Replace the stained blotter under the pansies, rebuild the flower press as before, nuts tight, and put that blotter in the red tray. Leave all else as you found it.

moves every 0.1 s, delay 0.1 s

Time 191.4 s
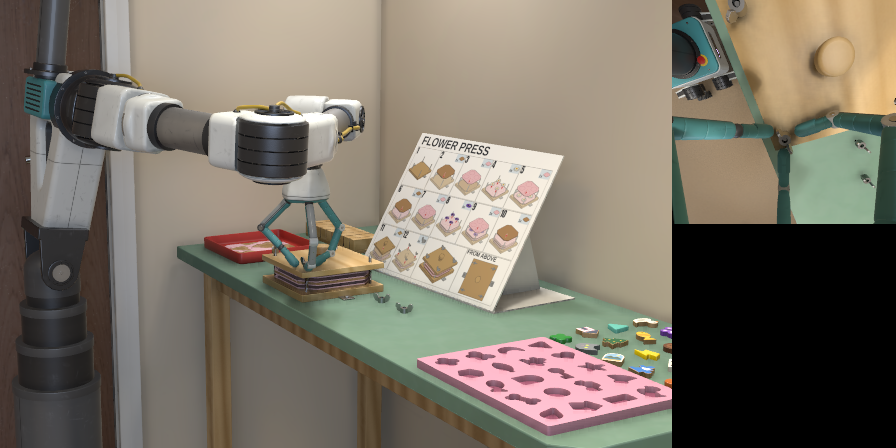C512 R486630729500600500594500467029t500479667i519510667m482510667e474558642

R499485501
R502477499500499500500
R507475496500498500500
R518481490500495500500
R534489482500490500500
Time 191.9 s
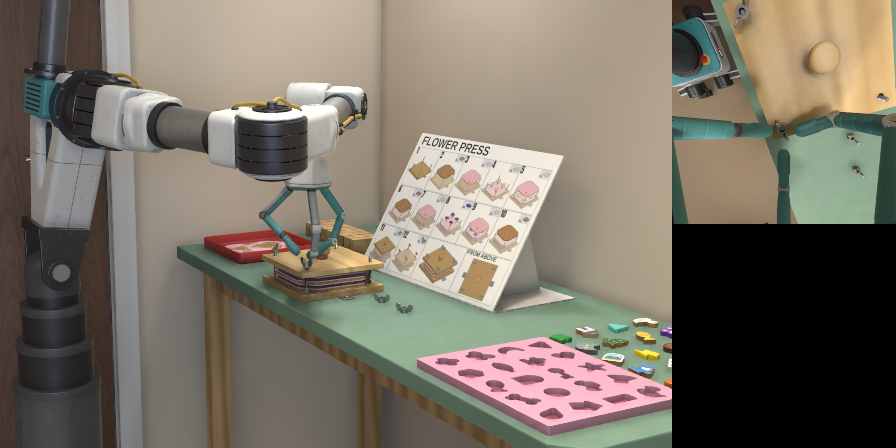C512 R487623729500600500595500468030t500479668i519510667m481510668e474557642

R548495476500486500500
R558498471500484500500
R561498468500483499500
R562498467500483499500
R559501469500483499500
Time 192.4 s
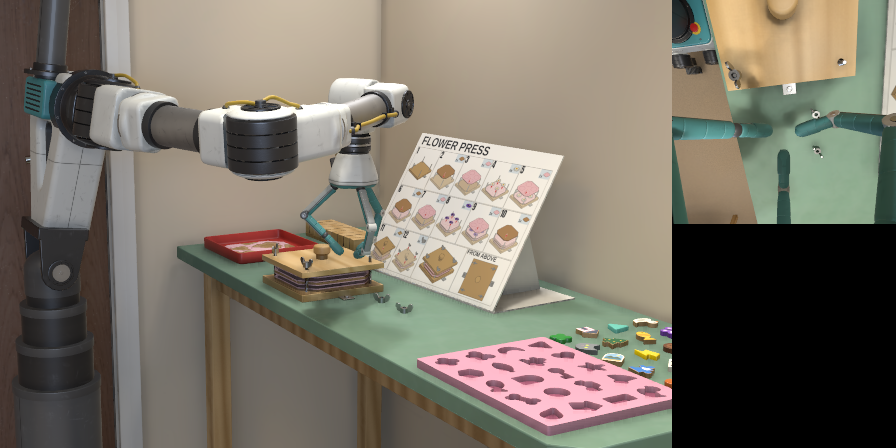C512 R509622718499600500599501488030t500479668i519510667m481510668e471556638

R554506472500485499500
R542517479499488499500
R526531487499492499500e502503502
R511540494
R502539498
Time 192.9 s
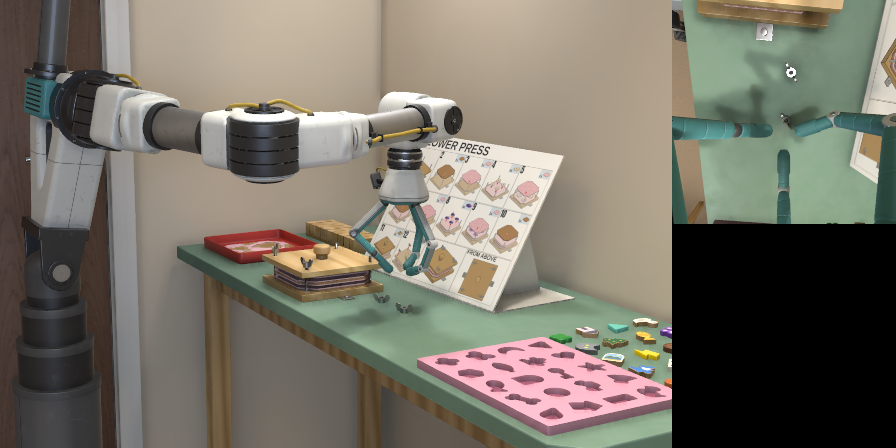C512 R528631707499600500600501507030t500479668i519510667m481510668e472557639

R499528500
R499515501
hold
hold
hold
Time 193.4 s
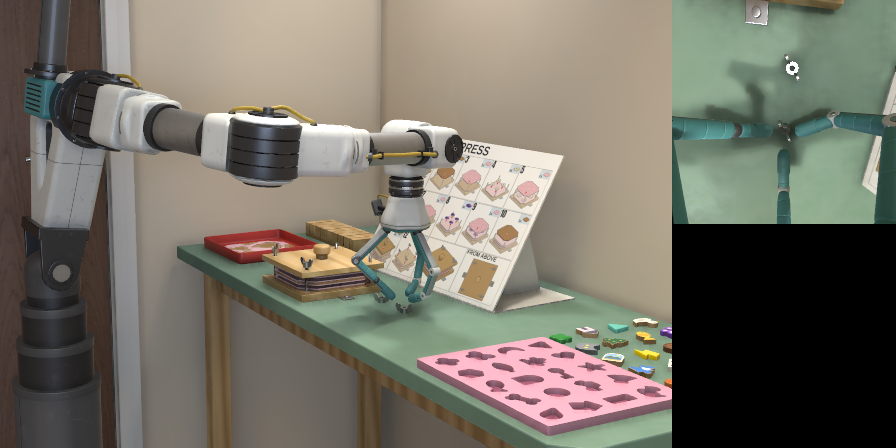C512 R529639707500600500600500507030t500479668i519510667m481510668e472558639

R498507500
R499515501
R499518500
R499515501
R499508500
hold
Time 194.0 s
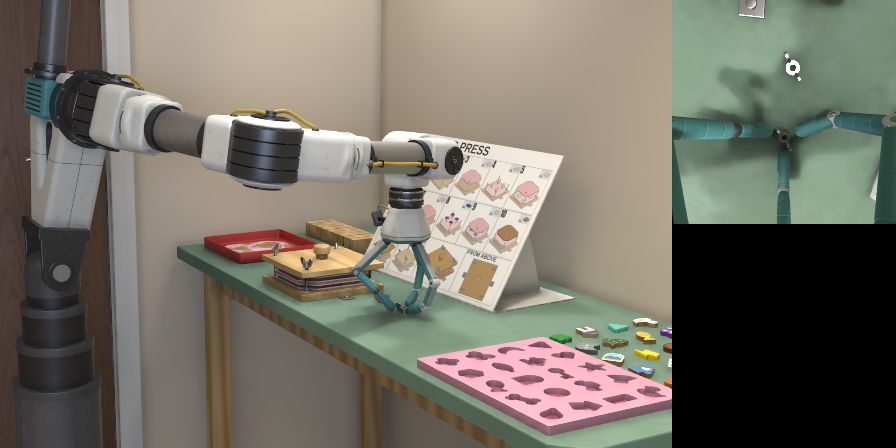C512 R529644707500600500600500507030t500479668i519510667m481510668e472560640

hold
Rt500503500i498499500m503499500
Rt500505500i496498500m504498500
Ri496498500m504498500
Rt500504500i496498500m504497500
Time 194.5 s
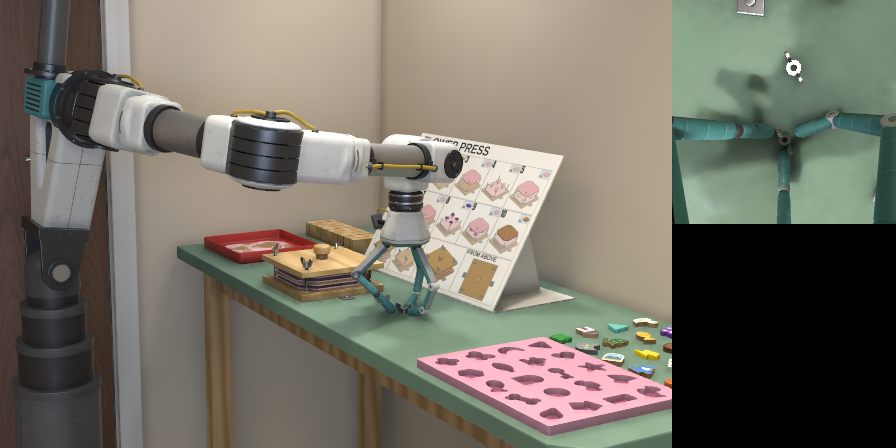C512 R529645707500600500600500507025t500482667i517509667m484510667e472560640

Rt500504501i496498500m504497500
Rt500504501i496498500m504498500
Rt500504501i496498500m504498500
Rt500505500i496498500m504498500
Rt500499500i501500500m505498500
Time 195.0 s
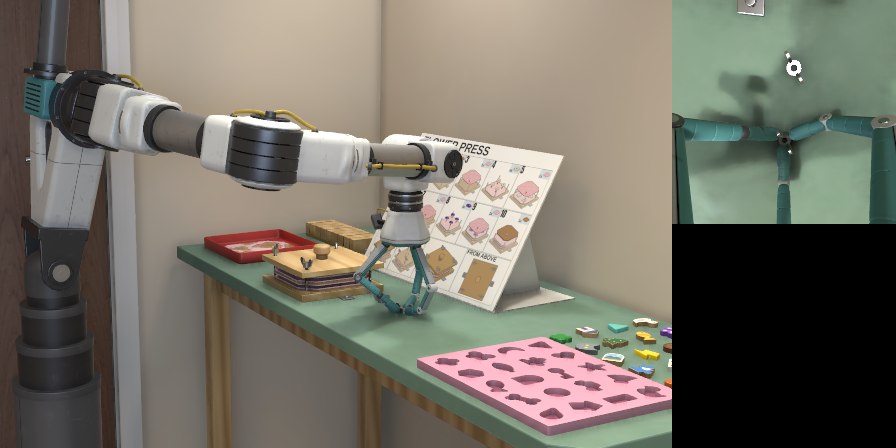C512 R528645707500600500600500507011t500488667i511507668m490506668e472560639

Rt500501500i498499499m502499499
Rt500503498i495497497m504498497
hold
hold
hold
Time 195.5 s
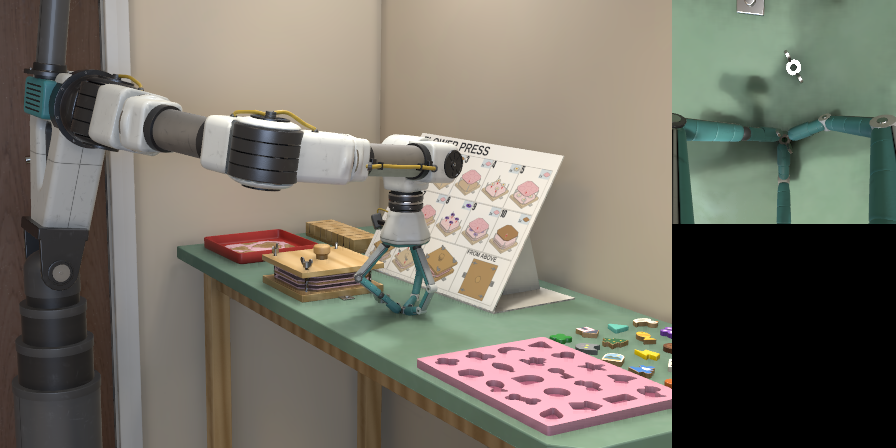C512 R529645707500600500600500507009t500489667i511506667m491505667e472560639

R499495501
R499489501
R499478501
R498468500
R498458500
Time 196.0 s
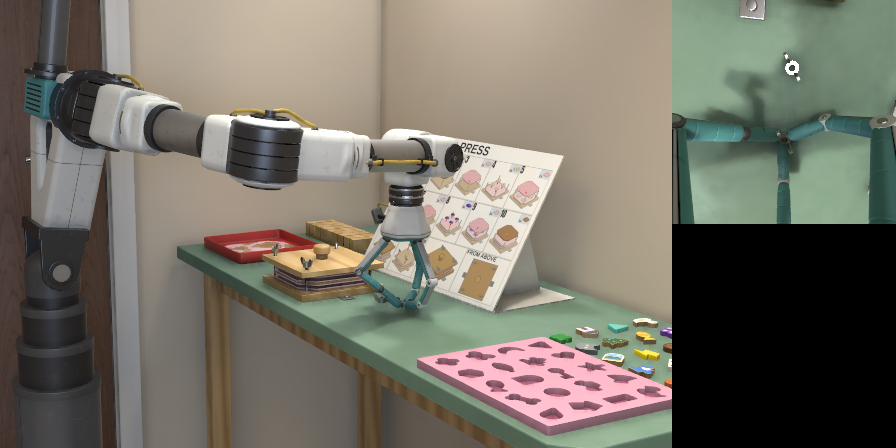C512 R529641707500600500600500507009t500489667i511506667m491505667e472559639

R498452502500501500500
R495453511500505500500
R491461521500512500500
R485474537500522500500
R481487549500530500500
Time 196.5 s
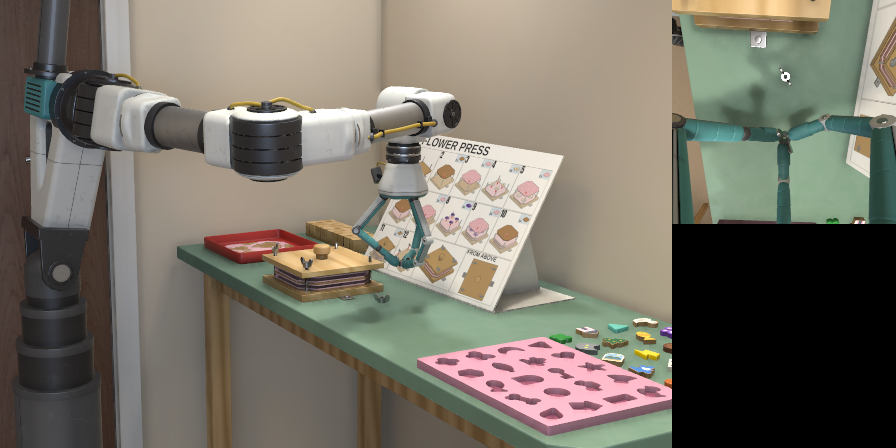C512 R527623713500600500600500495009t500489667i511506667m491505667e474556641

R478495558500536500500e525501531
R477498561500538500500
R477498560500538500500
R478499556501535500500
R482502543501527500500
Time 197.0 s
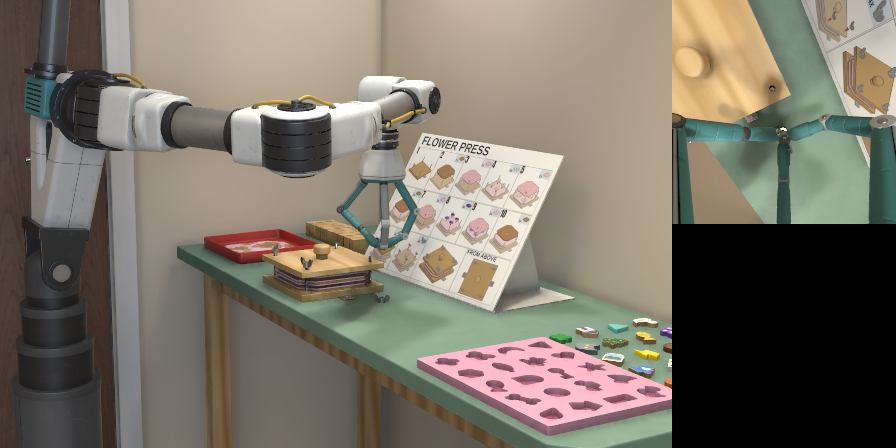C512 R518622738500600500584500446009t500489667i511506667m491505667e485557656

R487505529501519500500
R493505515
R496503506500505500500
R498500502
hold
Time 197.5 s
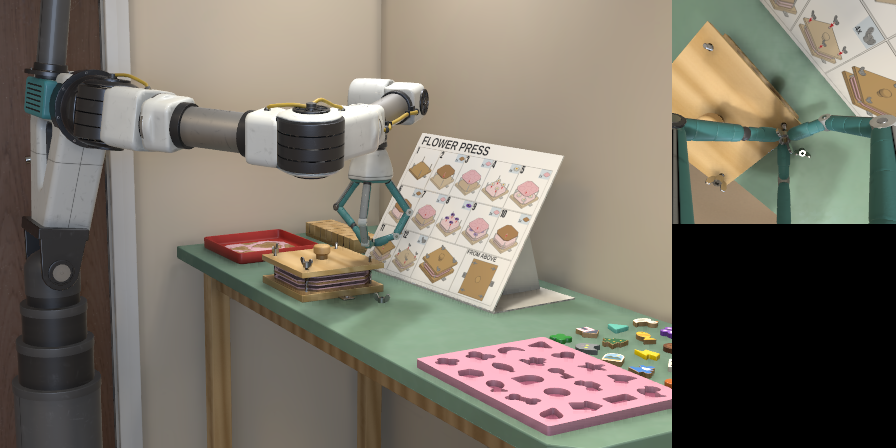C512 R515624745500600500573500432009t500489667i511506667m491505667e488559661

hold
R499505500
R499510500
R498514499
R498512500
R498510500
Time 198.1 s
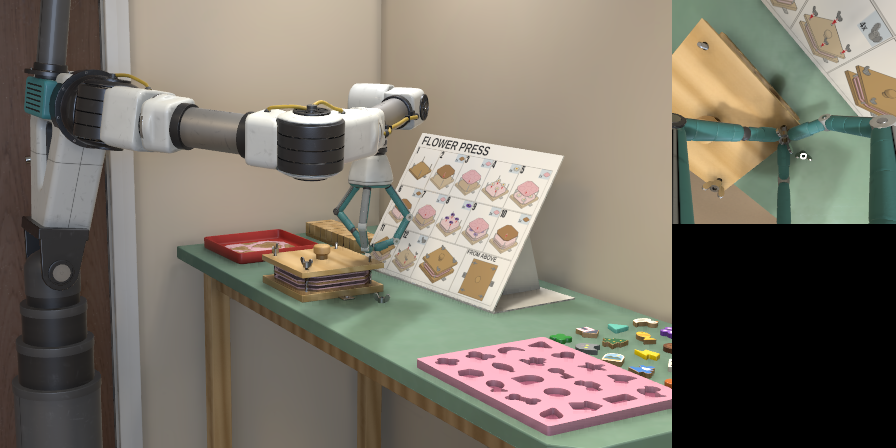C512 R515627745500600500573500432009t500489667i511506667m491505667e487560661

R499507501
R499505501
hold
hold
hold
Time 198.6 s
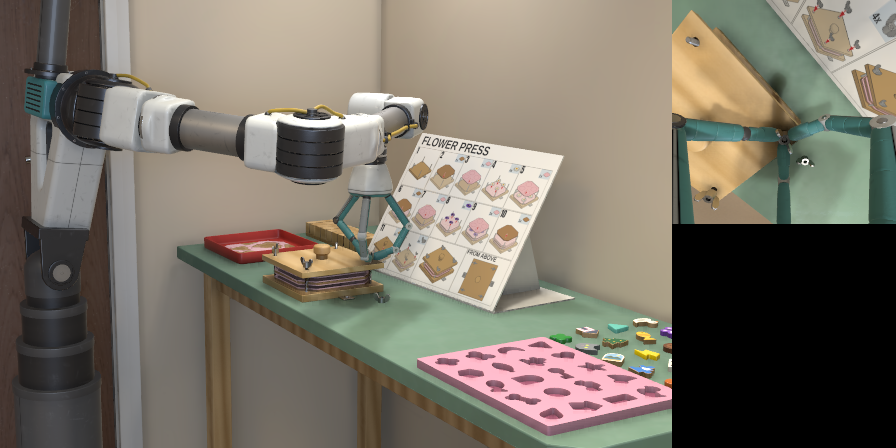C512 R515630745500600500573500432009t500489667i510506667m491505667e487561661

R499499500t500501500i498498499m501499500
Rt500499500i499500500m501500500
Ri501501500m499501500
Rt500498500i501501500m499501500
Rt500498500i502501500m498501500
Rt500497500i502501500m497502500
Rt500492500i507504500m492505500
Ri506503500
Ri504502500
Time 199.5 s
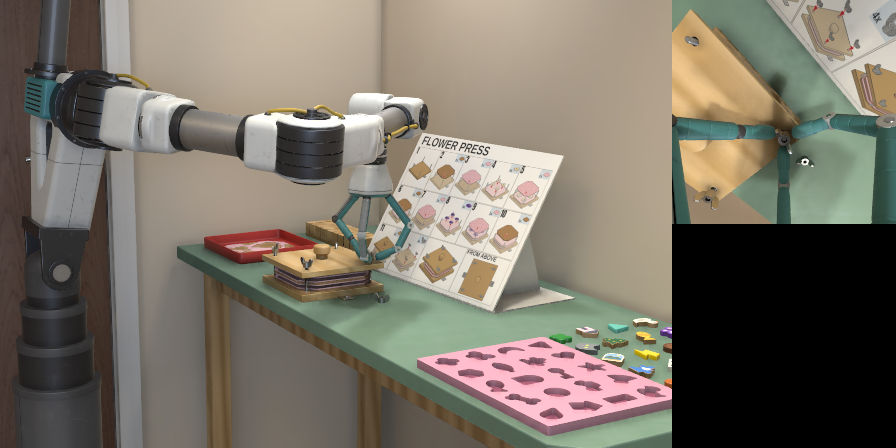C512 R515630745500600500573500432028t500479667i518510668m483510667e487561660

hold
R498493501
R498484501
R499477499500497500500
R500476494500492500500
